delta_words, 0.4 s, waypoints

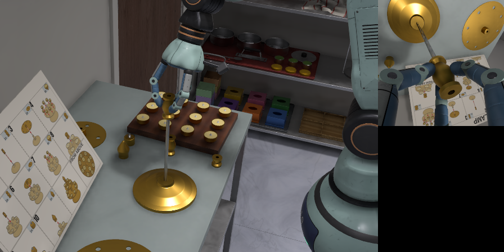R -5 639 1009, -24 92 -30, -57 -39 -73, 23, tips 0 -17 146, 18 12 146, -17 11 146. Base. Camera 901, 3 57 82, 100 -6 0

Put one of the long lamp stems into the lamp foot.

R down 140 near 1 tipnear 6 tipleft 4 close 15t500511495i485493493m515495493
